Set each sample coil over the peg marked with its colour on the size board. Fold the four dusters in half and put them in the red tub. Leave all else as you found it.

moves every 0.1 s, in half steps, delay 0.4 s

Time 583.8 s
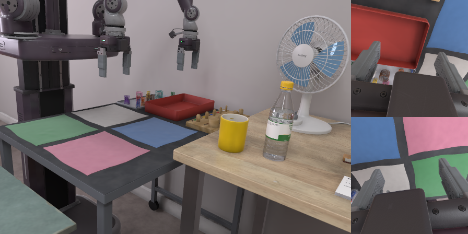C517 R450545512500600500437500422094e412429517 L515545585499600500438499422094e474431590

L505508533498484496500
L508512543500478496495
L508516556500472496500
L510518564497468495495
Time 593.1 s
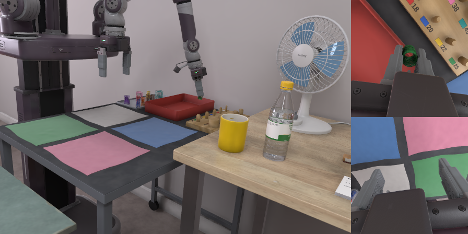C517 R450544512500600500437500422094e411429517 L534576596526597500500500400024e492456597

L487502408500522500500
L487510426500518500500
Re504500498 L489520447500514500500e491526469
Re505500497 L494522470e490530485
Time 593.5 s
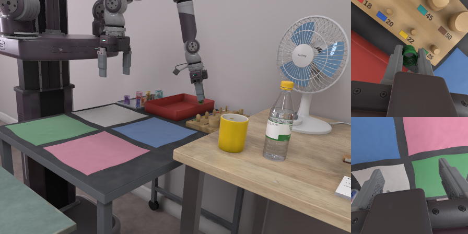C517 R450544512500600500437500422094e411429517 L533576575526597495480500402024e493455584

L496520488
L499510498
hold
hold
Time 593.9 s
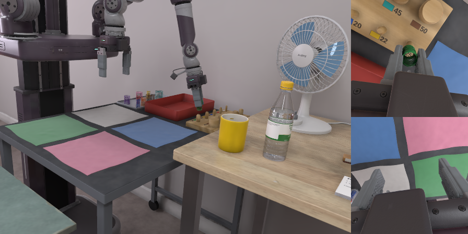C517 R450545512500600500437500422094e412429517 L530580561525597493469501405024e492459574

L496498502
L497500504
L497502504
L496504502
L496508500
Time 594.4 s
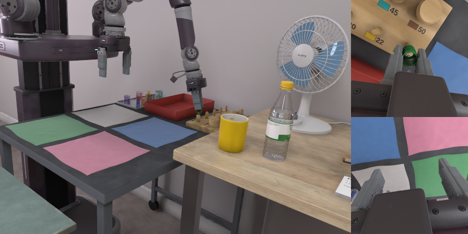C517 R450544512500600500437500422094e412428517 L531582560525597492469500405024e492462573

L496510500
L496510502
L498510501
L497510499
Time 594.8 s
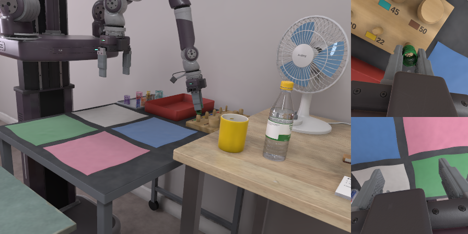C517 R450544512500600500437500422094e412428517 L531583561525597492469500405024e491463573

L496510500
L496510500
L496512500
L496514500
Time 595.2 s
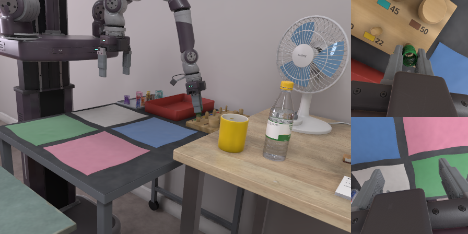C517 R450544512500600500437500422094e412428517 L530586561525597492469500405024e491465574

L496516500
L497512499
L497506499
hold
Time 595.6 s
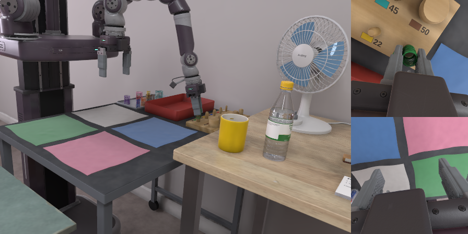C517 R450544512500600500437500422094e412428517 L530589561525597492469501405024e491468573

hold
hold
hold
hold
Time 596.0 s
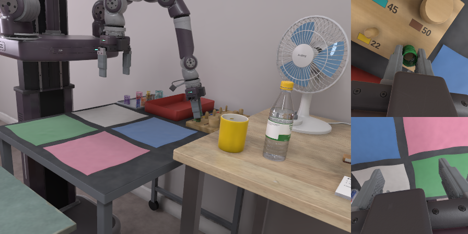C517 R450544512500600500437500422094e412428517 L530592561525597492469501405024e491471573

L496498500
hold
hold
L496498500500500500507
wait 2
L498496501
L498496501
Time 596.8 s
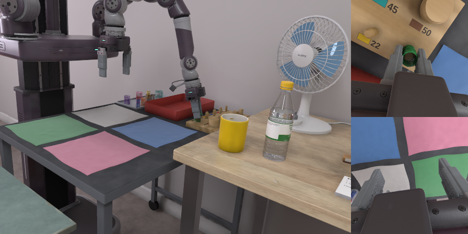C517 R450544512500600500437500422094e412428517 L530592561525597492469501405024e491471573

L498490501
L496482500
L496470500
L497460499
L498456501
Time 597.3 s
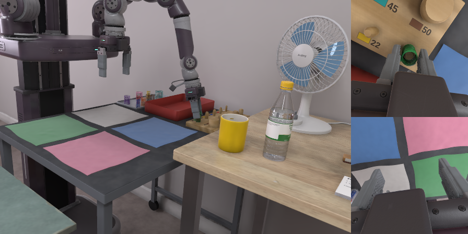C517 R450544512500600500437500422094e412428517 L530592561525597492469500405031e491471573

L496460502
L496474502
hold
hold
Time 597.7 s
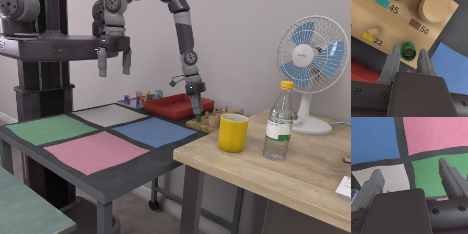C517 R450544512500600500437500422094e412428517 L530586561525597492469500405031e491465573

hold
L498498514499498498500
L500498531499492498500
L499496547500488500500
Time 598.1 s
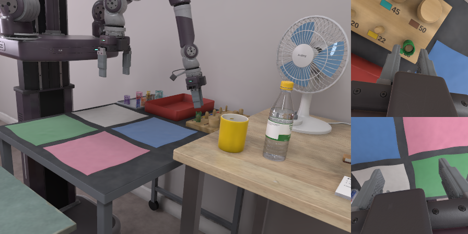C517 R450544512500600500437500422094e412428517 L530581561525597492469500405031e491460574

L498496564500484500500
L497496582500480500500
L493496593500476500500
L487496598500474500500
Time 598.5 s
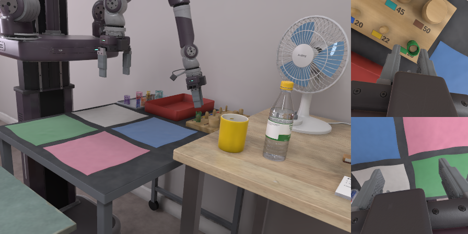C517 R450544512500600500437500422094e412428517 L531581564525596493471500404031e490460576

L483496600502474499500
L478494598502474499500
L471496598500472500500
L465496596500472500500
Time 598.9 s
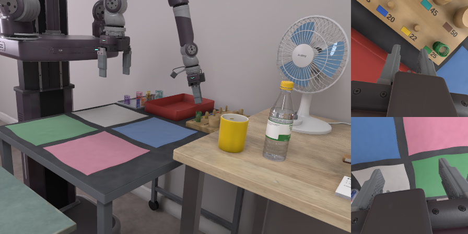C517 R450544512500600500437500422094e412428517 L531580581526597496486500401031e488460587

L462496593503472501503
L457496591503472501500
L451496590502470499500
L446496588502470499500
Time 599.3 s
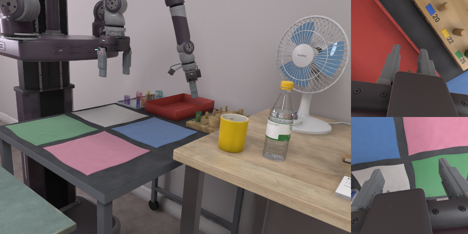C517 R450544512500600500437500422094e412428516 L527579602526596501506499400031e483460600

L440496586501472502500
L436496582501470502500
L433496576503470501500
L429496572503470501500
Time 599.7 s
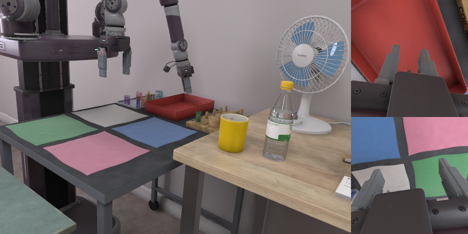C517 R450544512500600500437500422094e412429516 L519579622525596507527499404034e477459611

L422494568502468499500
L418494564502468499500
L415496558501468502500
L413496553501468502500
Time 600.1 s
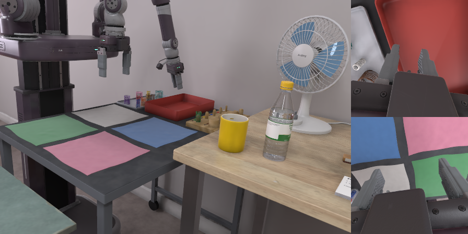C517 R450544512500600500437500422094e412429516 L506578640523597512547500412034e468458620

L410496548501468502500
L411502541501468502500
L415510532501470502500
L438524520503480501500
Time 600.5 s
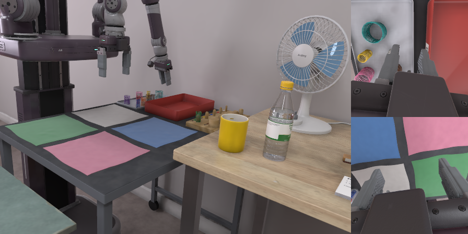C517 R450544512500600500437500422094e412429516 L489577654520597517567499426034e457457626

L462536510503488501500
L483534502501494502500
L496526500
L497512499
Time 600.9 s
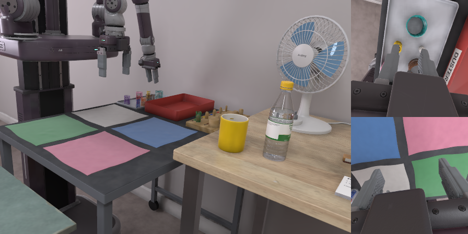C517 R450544512500600500437500422094e412429516 L471578663515597521582499443034e446458628

L496502497
hold
hold
L500498500
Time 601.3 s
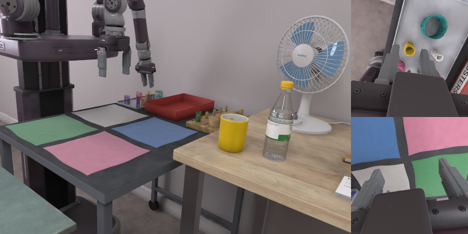C517 R450544513500600500437500422094e412429516 L466585665513597522585500448034e445464629

hold
L499504498
L502512495
L502520495500502500500
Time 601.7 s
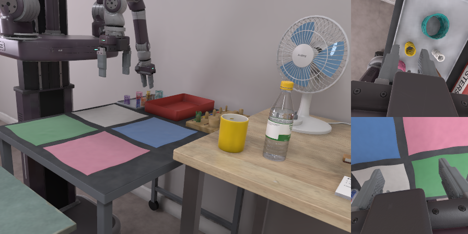C517 R450544512500600500437500422094e412429516 L466585664513597522585500448034e445465629

L501528497e514522520
L501530497e515522526
L501528497e514520522
L499524498e511518517
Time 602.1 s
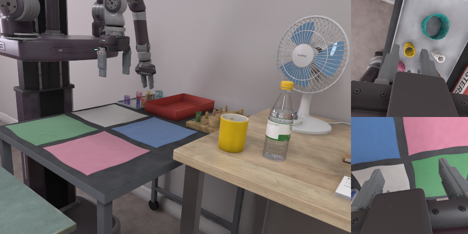C517 R450544512500600500437500422094e412429516 L467587664513597522585501448034e446466630

L497518499e507514514
L497510499
hold
hold
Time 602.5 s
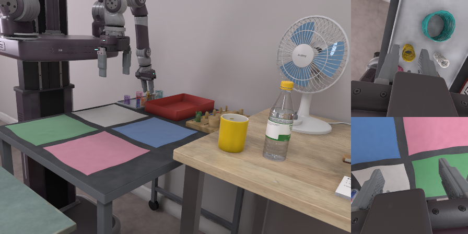C517 R450544513500600500437500422094e412429516 L467593664513597522585500447034e449471634

L499498498500500500497
hold
L500498500502500499497
hold
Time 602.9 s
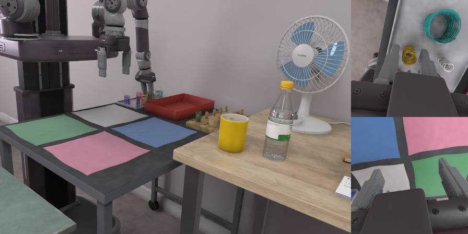C517 R450544512500600500437500422094e412429516 L467596664513597522585500447034e450473636

L497498499500500500497
hold
L499498498500500500497
hold
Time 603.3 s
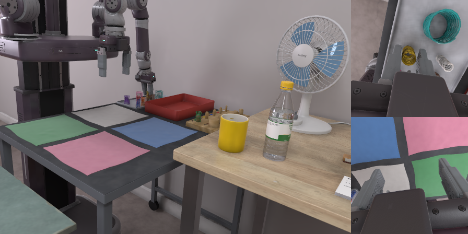C517 R450544512500600500437500422094e412429516 L467596664513596522585500447028e450473636

L499498498500500500497
hold
L497498499500500500497
hold
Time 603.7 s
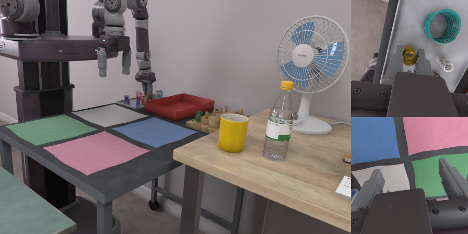C517 R450544512500600500437500422094e412429516 L467596664513597522585501447022e450473636

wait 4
L500498500
L502500499
hold
hold
hold
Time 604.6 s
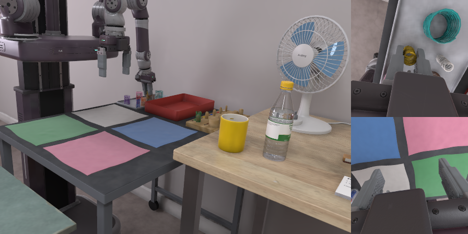C517 R450544512500600500437500422094e412429516 L467596664513597522585501447021e450473636

Re502500499 L497484499e499486503
Re501500497 L497466499e500468504
Re498500501 L499448498e502450504
Re496502502 L503436496500502500500e499440494
Re496502502 L523430493500508500500e503440479
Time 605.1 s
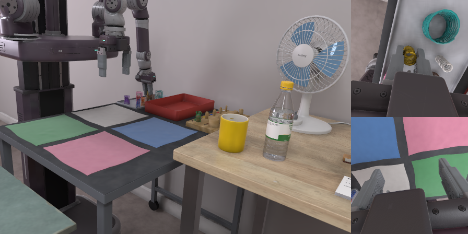C517 R450544512500600500437500422094e412429516 L467596664513597522585501447021e450473636

Re496502502 L550432488499518498500e517444476
L576456477497526499500e536464482
L593480467498530501500e548490480
L598494459500532500500e553502476
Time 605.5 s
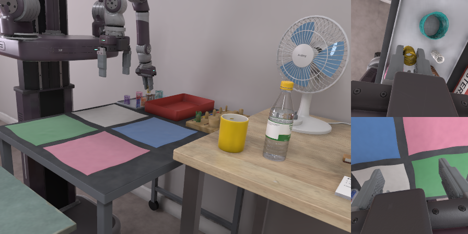C517 R450544512500600500437500422094e411429516 L468586664514596523585501447021e450463636

Re498500501 L596498451502532499500e557504476
Re496500502 L593498440500532500500e562502476
Re496502502 L589498433500532500500e559502470
Re496502502 L587496429499530498500e537512454
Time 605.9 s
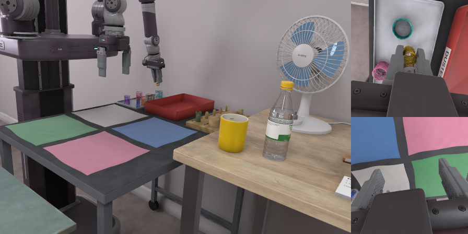C517 R450544512500600500437500422094e411429517 L482576659517597519574500433021e457455631

L583496425499530498500e528516448
L578496420502530499500e532512448
L571496415500530500500
L568496412499528498500
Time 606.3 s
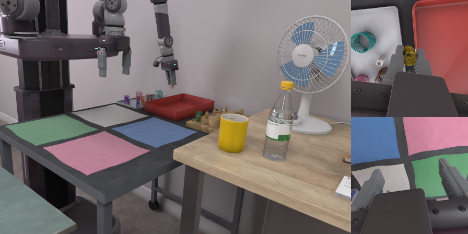C517 R450544512500600500437500422094e411429517 L502576649521597515556500417021e469455626

L563498408499528498500
L555498405499528498500
L549498401499528498500
L542498401500528500500
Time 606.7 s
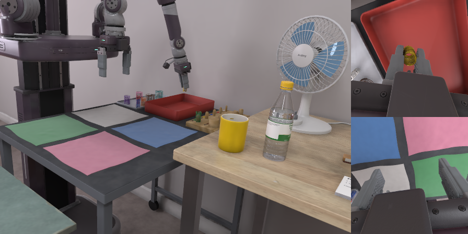C517 R450544512500600500437500422094e410429517 L518576633524597510536501407021e476458616

L537498401500526500500
L534498398499526498500
L528498396497526499500
L521500400497526499500
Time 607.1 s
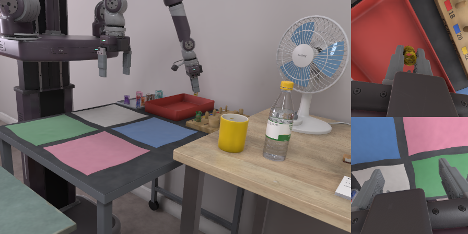C517 R450544512500600500437500422094e411429517 L531576613526597505516501401021e482460605

L515504405499524498500
L508512422499518498500
L505518444497512499500
L501522470498508501500
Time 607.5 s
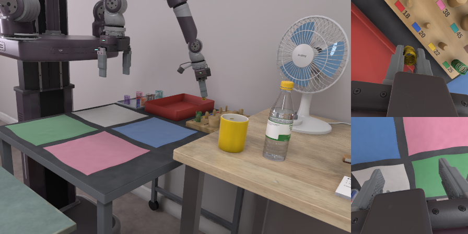C517 R450544512500600500437500422094e410429517 L539576592526597500497501400021e485462594

L497522490
L496514497
L497502499499500498500
hold
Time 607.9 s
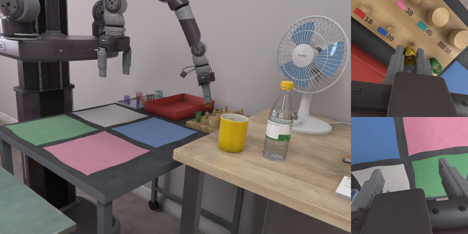C517 R450544512500600500437500422094e410429517 L542579576526597496483501401021e487466585

hold
L496498497
L496500497
L496502497
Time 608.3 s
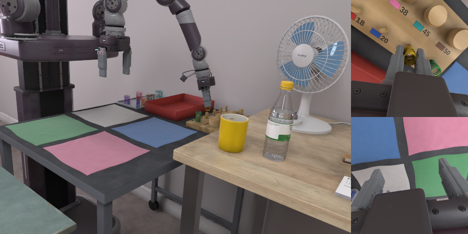C517 R450544512500600500437500422094e410429517 L542583575525597495482500402021e488469584

L497504499
L496508500
L497510499
L497510499
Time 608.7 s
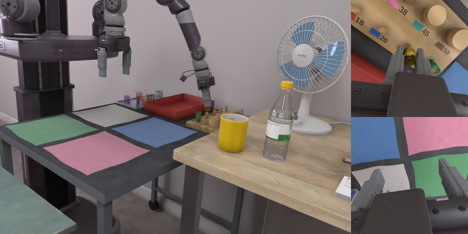C517 R450544512500600500437500422094e410429517 L541583574526597495482500402021e488469584

L497510499
L497510499
L498510501
L498510501
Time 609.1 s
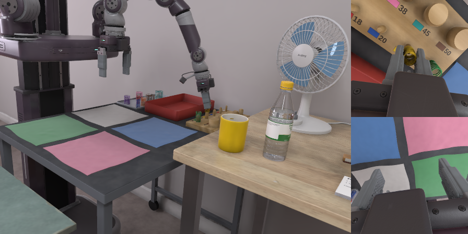C517 R450544512500600500437500422094e410429517 L541585574526597495482500402021e489471584

L497512499
L497514499
L497514499
L497510499
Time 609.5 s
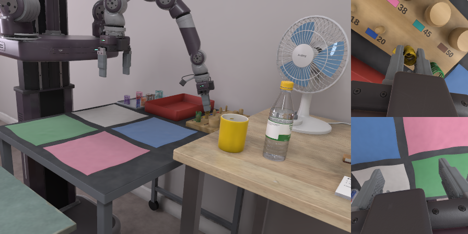C517 R450544512500600500437500422094e410429517 L541588574526597495482500402021e489473584

L498506501
hold
hold
hold
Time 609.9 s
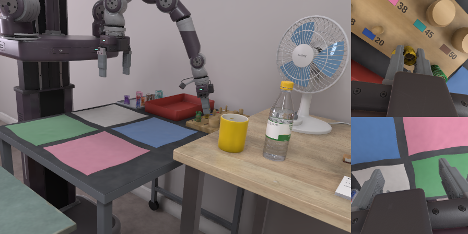C517 R450544512500600500437500422094e410429517 L541591574525597495482500402021e490476584

L497500499500500500507
hold
hold
hold
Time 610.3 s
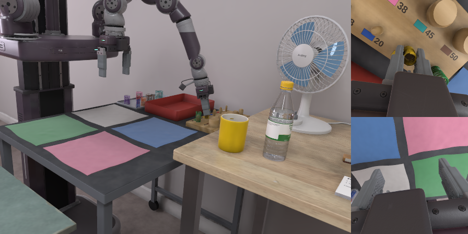C517 R450544512500600500437500422094e411429517 L541592574526596495482500402021e490477584

hold
L496490500
L496480500
L498470501
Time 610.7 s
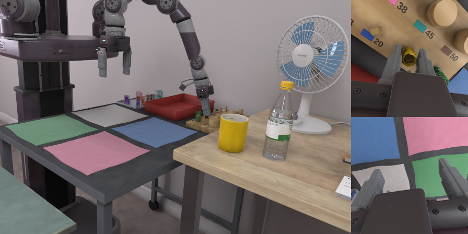C517 R450545512500600500437500422094e411429517 L541593574526596495482500402028e490477584

L500460500
L497456499
L497458499
L496474500
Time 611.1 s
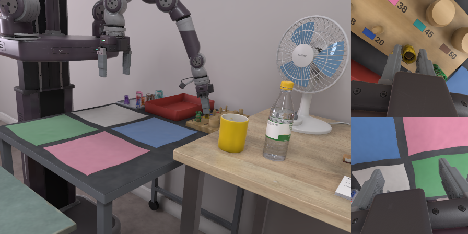C517 R450544512500600500437500422094e410429517 L541590574526596495482500402028e490475584

hold
hold
hold
L488496513500498500500
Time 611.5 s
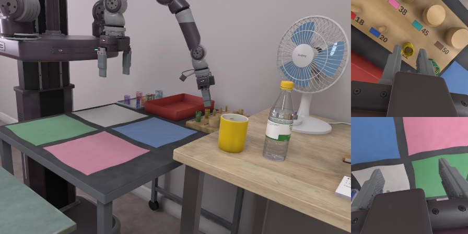C517 R450544512500600500437500422094e410429517 L541581574526596495482500402028e488468584

L478496527500494500500
L464496540500490500500
L454494550501488502500
L439494560501486502500
L427494568501484502500
